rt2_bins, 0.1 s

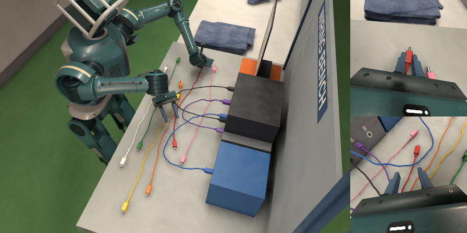R 377 -34 57, 55 -56 -62, -71 -70 0, 47. L 434 486 18, 18 77 -61, 97 -24 -1, 17. Base. Camera 643 -926 1166, -17 62 -76, 95 30 3

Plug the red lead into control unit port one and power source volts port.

0 128 128 128 128 128 128 147 128 129 129 128 128 128 255 128 128 128
